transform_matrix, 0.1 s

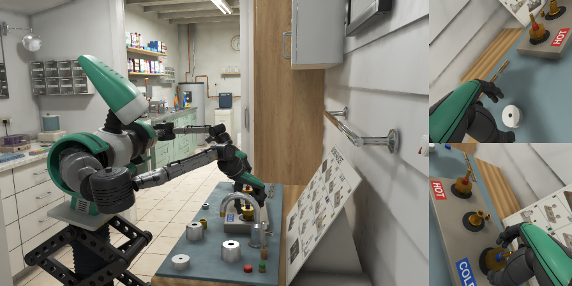R 596 -99 75, 0 -1 -100, 74 67 -1, 50, tips 15 14 125, 24 79 125, 7 79 125, -10 40 66, -21 39 59. L 501 323 65, 0 1 -100, -94 34 0, 65, tips 15 -7 124, 24 -87 126, 6 -86 125, -10 -40 66, -21 -39 60. Base. Camera 713 -1161 470, -20 96 -17, 98 20 -2
right matrix: -0.673 0.740 -0.003 0.596 0.740 0.673 -0.008 -0.099 -0.004 -0.007 -1.000 0.075; gripper: 0.050; thumb: 0.015 0.014 0.125; index: 0.024 0.079 0.125; middle: 0.007 0.079 0.125; ring: -0.010 0.040 0.066; little: -0.021 0.039 0.059
left matrix: -0.337 -0.942 0.001 0.501 -0.941 0.337 0.010 0.323 -0.009 0.002 -1.000 0.065; gripper: 0.065; thumb: 0.015 -0.007 0.124; index: 0.024 -0.087 0.126; middle: 0.006 -0.086 0.125; ring: -0.010 -0.040 0.066; little: -0.021 -0.039 0.060
base: 0.000 0.000 0.000

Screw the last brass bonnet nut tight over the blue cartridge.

right matrix: -0.647 0.763 -0.004 0.596 0.763 0.647 -0.008 -0.099 -0.003 -0.008 -1.000 0.075; gripper: 0.049; thumb: 0.015 0.016 0.125; index: 0.024 0.077 0.125; middle: 0.006 0.078 0.125; little: -0.021 0.040 0.059
left matrix: -0.337 -0.942 0.001 0.500 -0.941 0.337 0.010 0.322 -0.010 0.002 -1.000 0.065; thumb: 0.015 -0.007 0.125; index: 0.024 -0.088 0.125; ring: -0.010 -0.040 0.065
base: 0.000 0.000 -0.001
